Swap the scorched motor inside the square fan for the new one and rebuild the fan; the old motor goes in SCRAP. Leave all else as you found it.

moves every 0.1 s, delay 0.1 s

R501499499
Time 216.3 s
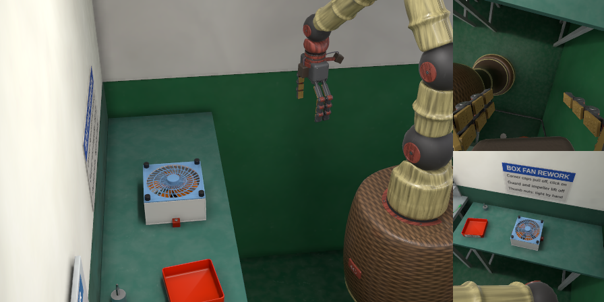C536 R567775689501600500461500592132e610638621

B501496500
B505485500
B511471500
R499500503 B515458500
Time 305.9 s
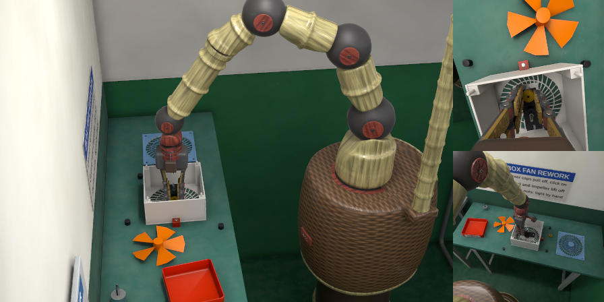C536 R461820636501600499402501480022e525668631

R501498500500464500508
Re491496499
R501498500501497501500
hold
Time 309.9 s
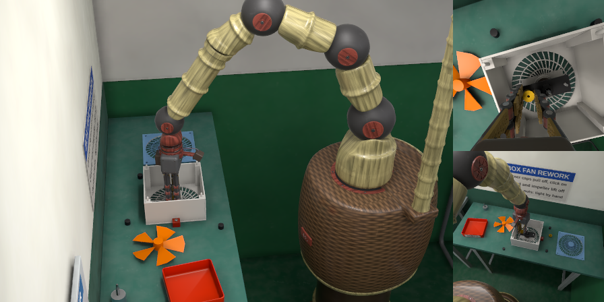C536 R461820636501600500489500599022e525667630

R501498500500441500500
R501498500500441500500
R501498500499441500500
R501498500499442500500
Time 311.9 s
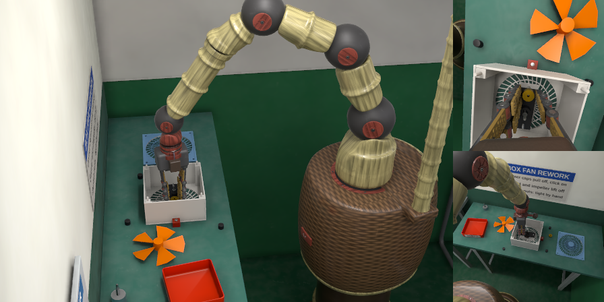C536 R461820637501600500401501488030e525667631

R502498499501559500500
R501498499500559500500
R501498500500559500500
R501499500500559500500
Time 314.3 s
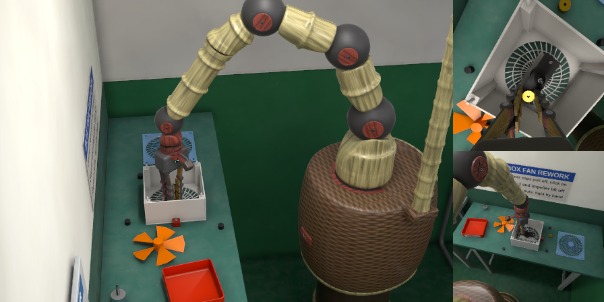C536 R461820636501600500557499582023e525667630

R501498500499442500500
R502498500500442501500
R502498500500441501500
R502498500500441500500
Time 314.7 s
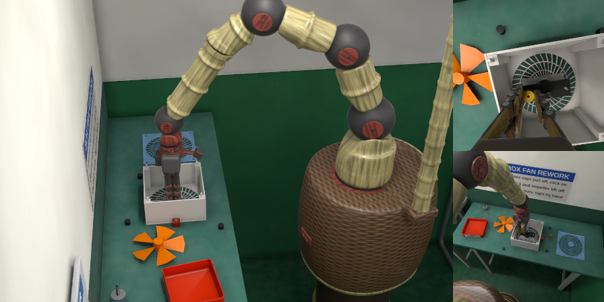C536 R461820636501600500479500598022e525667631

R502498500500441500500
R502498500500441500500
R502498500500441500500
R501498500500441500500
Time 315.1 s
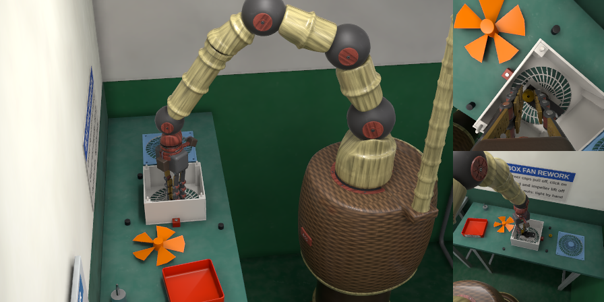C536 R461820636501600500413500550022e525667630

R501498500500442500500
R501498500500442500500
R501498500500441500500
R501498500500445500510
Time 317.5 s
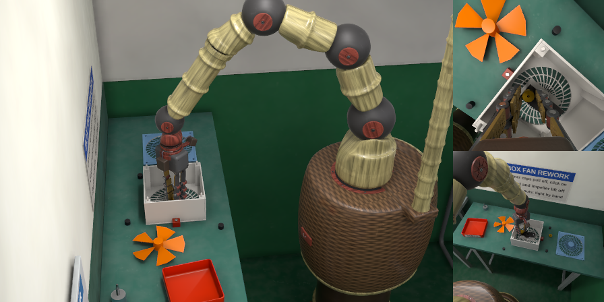C536 R461820637501600500440501580030e525667631

R501498499500558500500
R501498499500558499500
R501498500500559499500
R501499500500559500500
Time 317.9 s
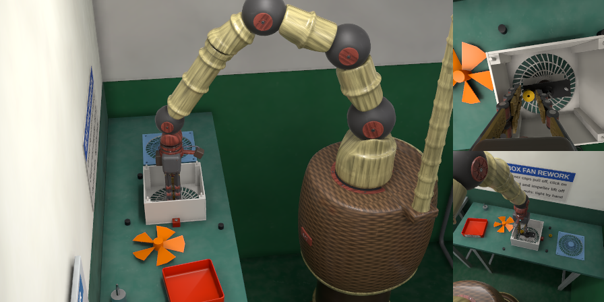C536 R461820636501600500518500598030e525667631

R501499500501559500500
R502498499501559500500
R501498499500559500500
R501498499500558500500
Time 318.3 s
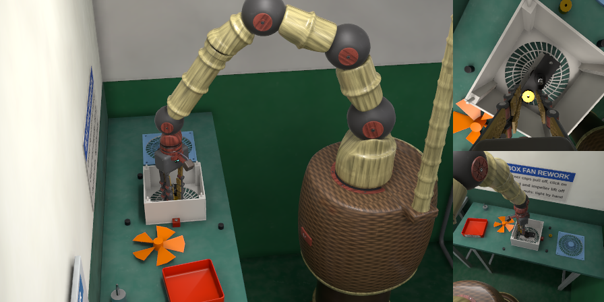C536 R461820636501600500585499553030e525667630

R501498500500558500488
R501498500500559500500
R502498500500552500500
R502498499500513500500
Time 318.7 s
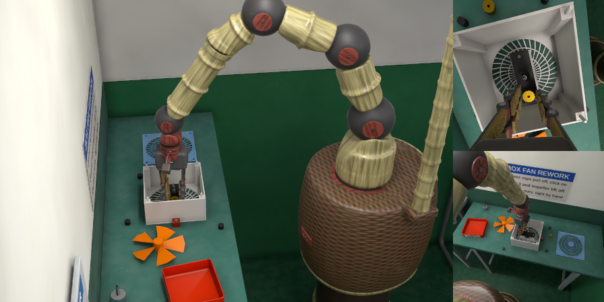C536 R461820637501600500597499476027e525667631

R501498499500470500500
R501498499500446501500
R501498499500441501500
R501498499500441501494
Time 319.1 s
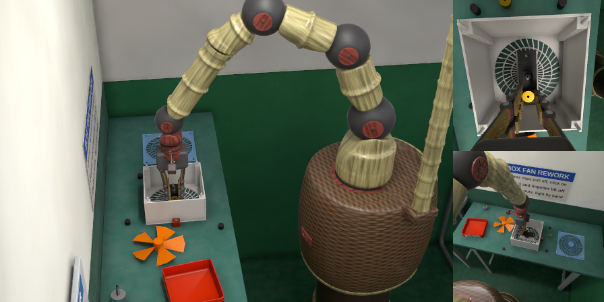C536 R461820637501600500594499533022e525667631

R501498499500441500500
R501498499500441500500
R501498499500441500500
R501498499500442500500
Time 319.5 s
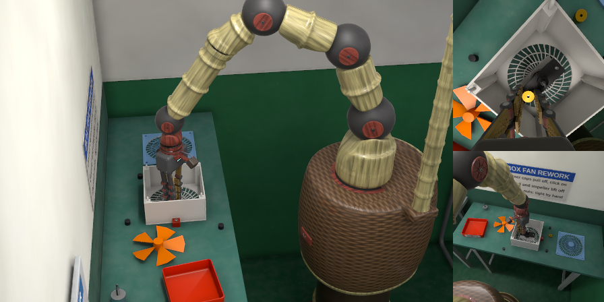C536 R461820637501600500539499592022e525667630

R502498499500442500500
R502498499500441500500
R502498499500441500500
R502498499500441500500
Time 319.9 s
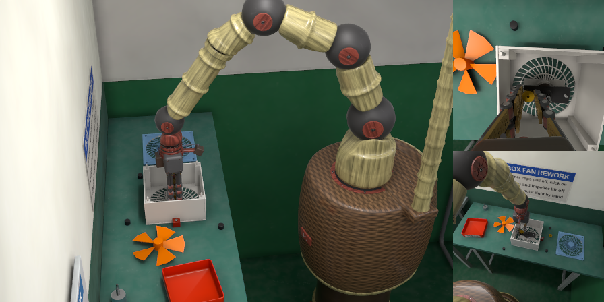C536 R461820636500600500459500591022e525667630

R502498500500441500500
R502498500500441500500
R502498500500442500500
R502498500500442500500
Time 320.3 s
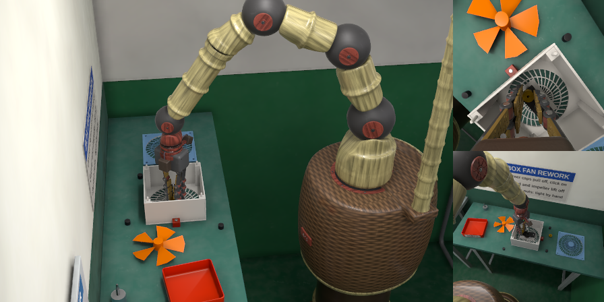C536 R461820636500600500405500531022e525667630

R502498500500441500500
R502497500500441500500
R502497500500445500510
R502497501500464500508
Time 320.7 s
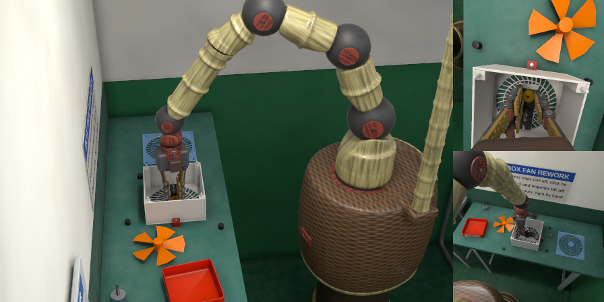C536 R461820636501600500412500453022e525667630

R501498501500489500500
R501498501500520500500
R501498501500543500500
R501497500500556500500
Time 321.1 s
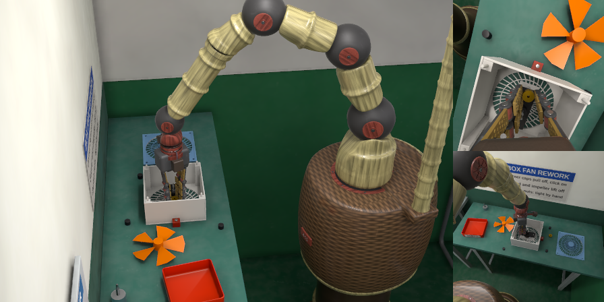C536 R461820637501600500405500467030e525667631

R501498499501558500500
R501498499501558499500
R501498499500558500500
R501498500500558500500
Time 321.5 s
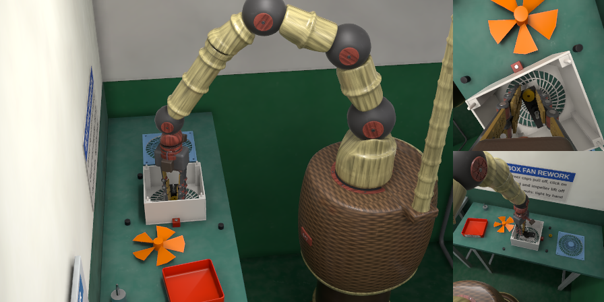C536 R461820636501600500412501547030e525667630

R502498500500558500500
R501498500500558500500
R501498499500558500488
R501499499500558500500
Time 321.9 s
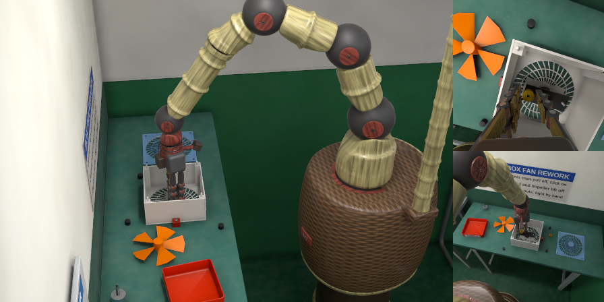C536 R461820637501600500474500597030e525667631

R501499500500554500500
R502498500500535500500
R502498500500514500500
hold
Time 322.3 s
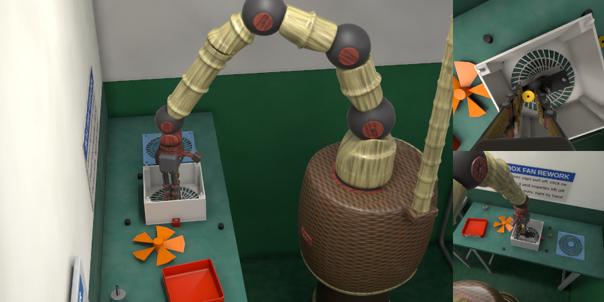C536 R461820637501600500525500597023e525667631

R501498499
hold
R501498499500500500494
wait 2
R501498499500477500500
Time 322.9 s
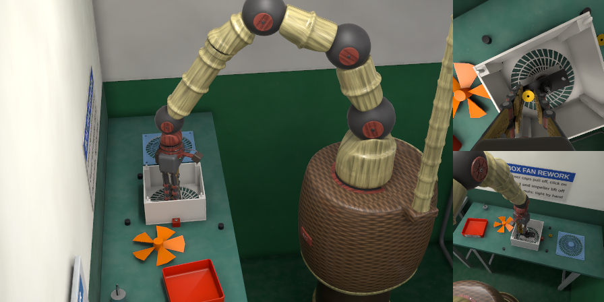C536 R461820637501600500525500597022e525667631

R501498499500454500500
R501498499500443500500
R501498499500443500500
R501498499500443500500
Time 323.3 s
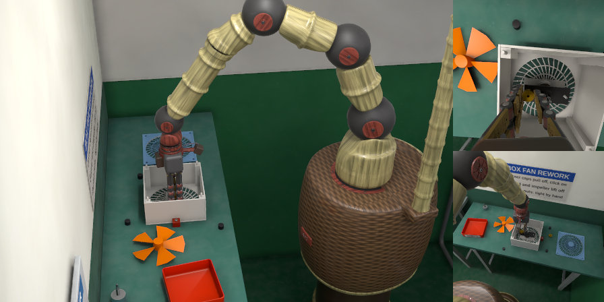C536 R461820637501600500456500590022e525667630

R502498499499442500500
R502498500499442500500
R502498500500442500500
R501497500500442501500
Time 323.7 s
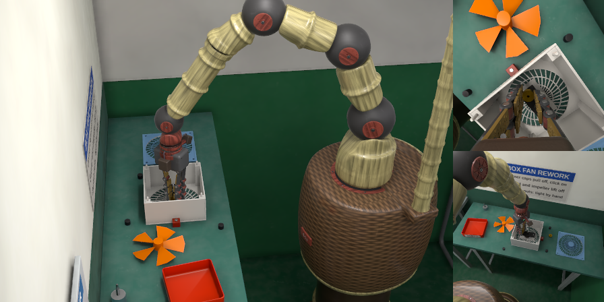C536 R461820637501600500404501530022e525667630

R501496499500442501500
R501496500500443500500
R501496500500446500500
R501497500500465500500
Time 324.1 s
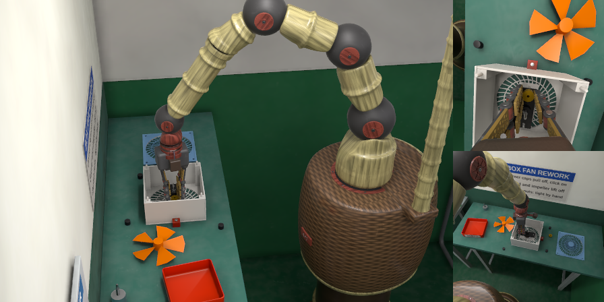C536 R461819636501600500412501452022e526667630

hold
R502498500500498500500
hold
hold
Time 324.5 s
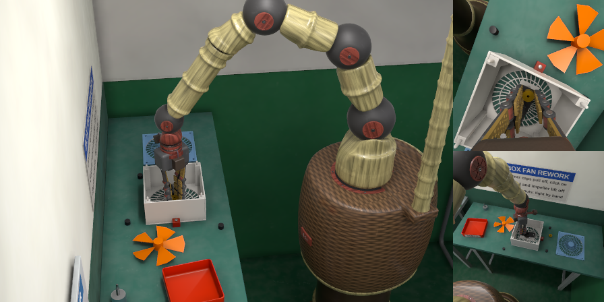C536 R461819637501600500419501442022e526666631

R501496500
R501493500
R501486499
R501478499
R502470499
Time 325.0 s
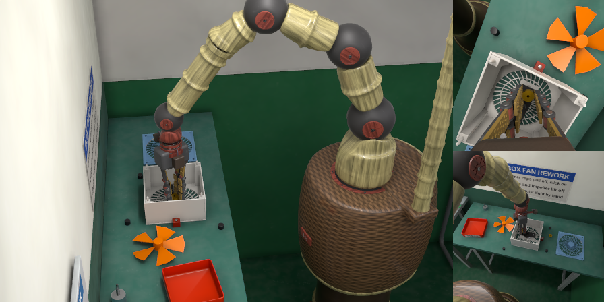C536 R461816636501600500419501442022e528664630

R503466498
R506469492500503500500
R512476485500505500500
R520485476500507500500
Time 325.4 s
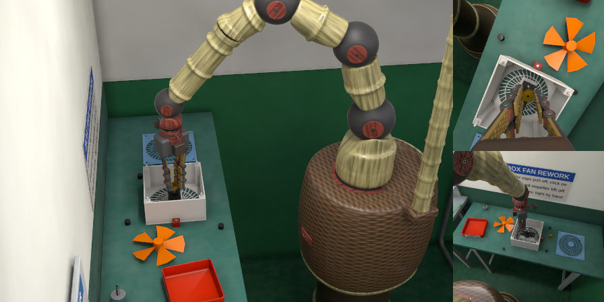C536 R463804635501600500417501444022e536657628

R526492468500508500500
R531500463500509499500
R531505461499509499500
R528514466499508500500
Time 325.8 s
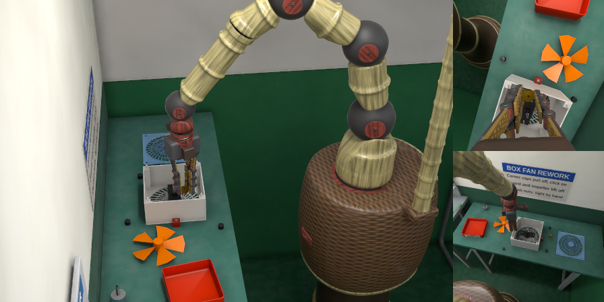C536 R473802622501600501411501454022e542653622

R522522473499508500500
R515532483499506500500
R508537491
R504539498500501500500
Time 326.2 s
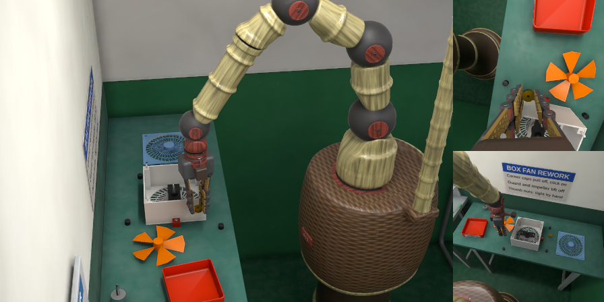C536 R481812611501600500407501463022e538658617

R501536500500501500500
R501529501
R501521501
R502512500
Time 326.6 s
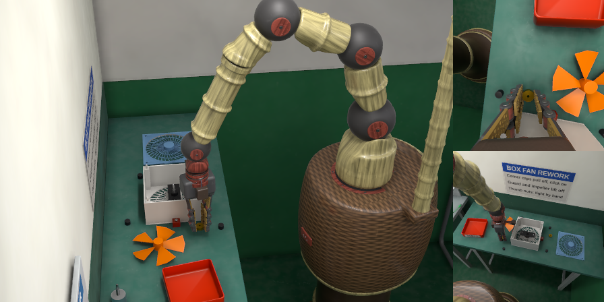C536 R481827611501600500407501464022e530666616

R501505500500500501511
hold
hold
hold
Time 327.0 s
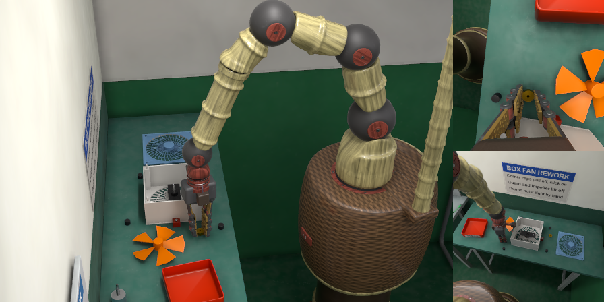C536 R481830611501600500407501464022e529667616

hold
hold
hold
hold
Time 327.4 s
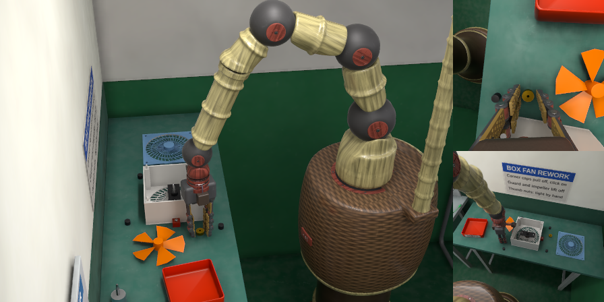C536 R481830611501600500407501464033e529667616

R501497500
R501493500
R501485500
R501475500
R501463500
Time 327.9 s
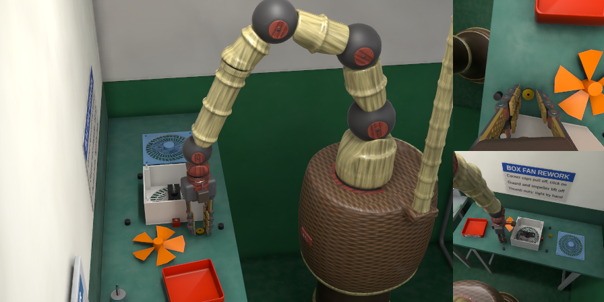C536 R481824611500600500407500464033e533663617

R501456501
R498453504500501500500
R495456508500502499500
R489465518500504499500
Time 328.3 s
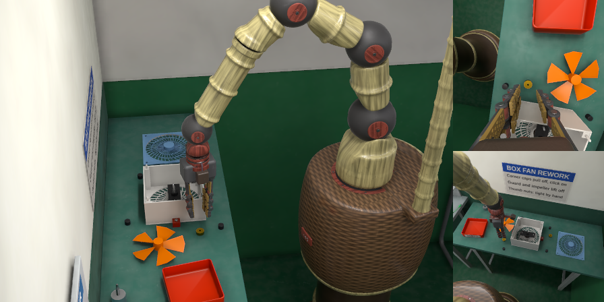C536 R480807613500600500406500465033e543653618

R483475529500507499500
R477487541500508499500
R472496549500508500500
R470506551500508500500
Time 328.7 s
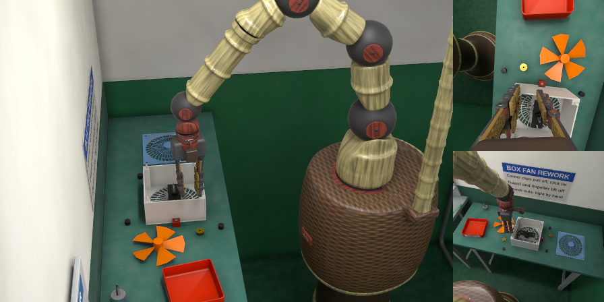C536 R471800628501600500403501474033e541653626

R472513549501509500500
R478519540501508500500
R484520529501507501500
R492515517
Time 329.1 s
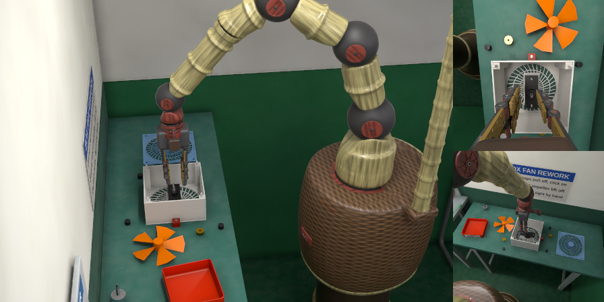C536 R461808644502600499401502486033e531661634

R497508507501502501500
R500502502501501501500
hold
hold
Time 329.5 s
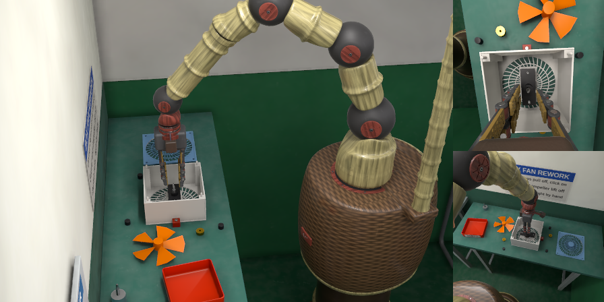C536 R460810647501600500401501488033e530662635

R501501500
R501503500
R501510500
R502515500
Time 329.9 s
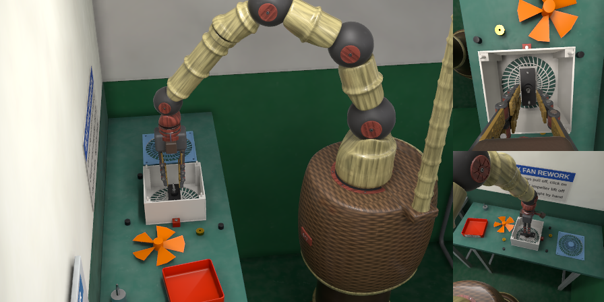C536 R460812647501600500401501488033e528664635

R503520500
R501518500500500500478
R501512499
R501506499
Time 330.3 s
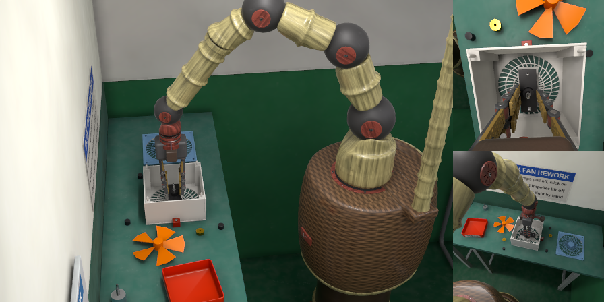C536 R460820647502600500401502488033e525668636

hold
hold
hold
hold
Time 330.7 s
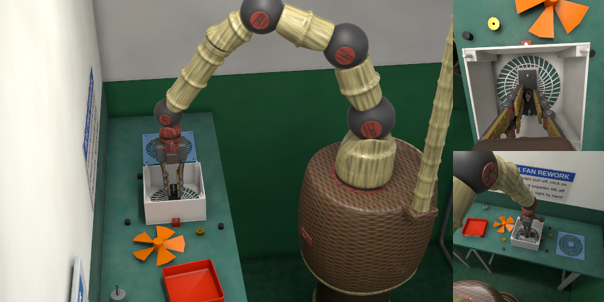C536 R460821647501600500401501487021e524669636

hold
hold
R502497500
R502493500
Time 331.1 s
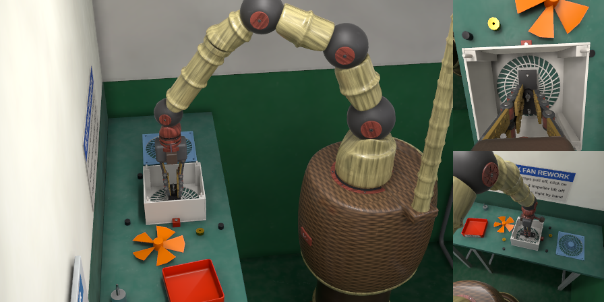C536 R460821647501600500401501487020e524668636

R502485500
R502477500
R501469500
R500465499
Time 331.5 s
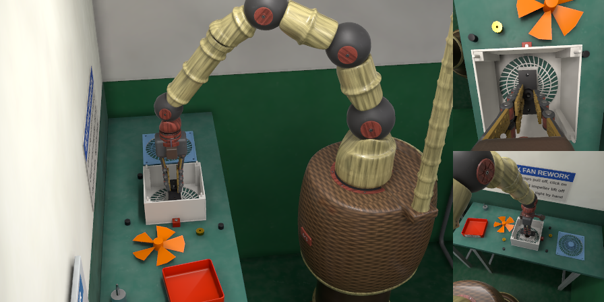C536 R460813647501600500401501488020e528664635

R495466499
R488472499500500500500
R476481500
R465489500
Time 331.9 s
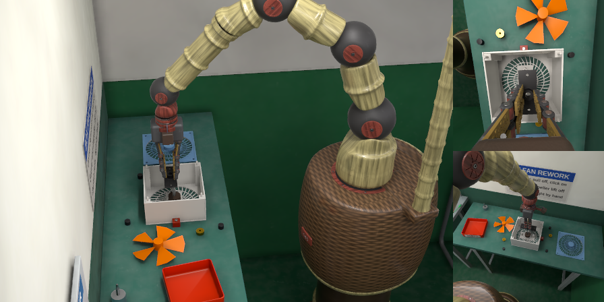C536 R455802647501600500401501488020e531660635

R454495501
R448497501
R449498500
R454498500
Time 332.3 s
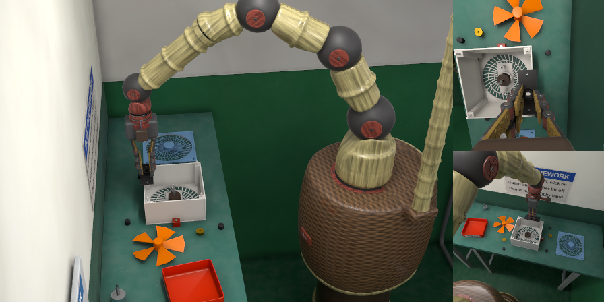C536 R434801648502600500401502488020e519670635

R465500500
R477503500500500501500
R489511500
R497519500
